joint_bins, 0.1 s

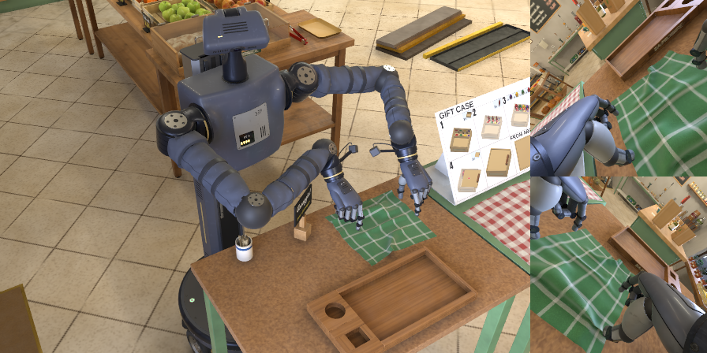R joints 76 -1 -92 105 41 -102 102, 426 117 43, -1 -1 -100, 100 -2 -1, 47, tips 15 5 124, 15 90 126, 7 43 74, -10 40 66, -21 40 59. L joints 48 74 -56 119 58 -57 33, 498 304 45, 0 1 -100, -97 25 0, 48, tips 15 -4 124, 15 -89 126, 6 -44 74, -10 -41 66, -22 -39 60. Torso joints 652. Base. Camera 1248 -795 1169, -63 47 -62, 61 79 -3

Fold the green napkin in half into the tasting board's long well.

128 130 129 125 128 132 124 124 128 128 128 128 128 128 128 128 128 128 128 128 128 128 128 128 128 128 128 128 128 128 127 128 128 128 128 128 128 128 128 128 128 128 128 128 128 128 128 128 128 128
